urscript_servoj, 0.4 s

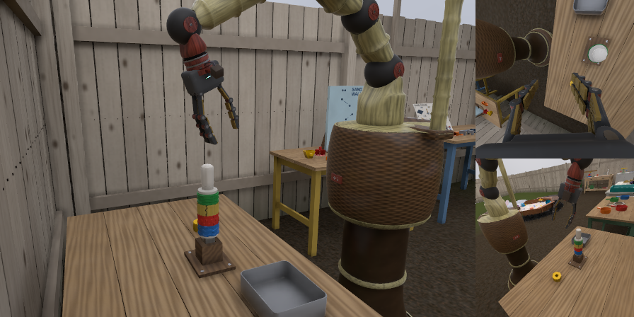R joints -10 39 19 59 -2 84 84, 664 103 343, -37 -11 -92, 88 27 -38, 76. Torso joints 317. Camera 937 979 474, -33 -92 -22, -94 34 0
servoj([-0.1774, 0.6877, 0.3365, 1.0341, -0.0404, 1.4680, 1.4623])
rq_move(108)
set_torso([0.317])

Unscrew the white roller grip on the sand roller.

servoj([-0.1977, 0.6247, 0.3652, 1.0691, 0.0108, 1.2941, 1.7262])
